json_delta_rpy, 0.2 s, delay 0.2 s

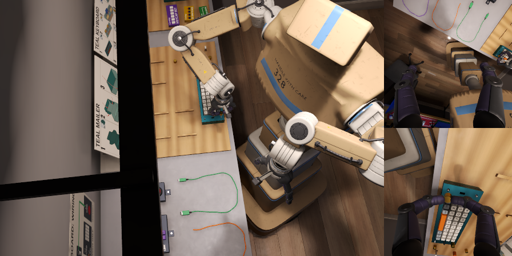R 220 -220 68, 0 -1 -100, 95 -30 0, 10, tips 0 -14 129, 0 12 130. L 353 208 472, 0 0 -100, 0 -100 0, 126, tips 0 75 146, 0 -74 147. Base. Camera 721 395 1633, -21 -37 -91, -83 56 -3

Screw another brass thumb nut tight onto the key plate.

{"right": {"position": {"x": 0.8, "y": 1.2, "z": -1.9}, "grip": 0.00}}
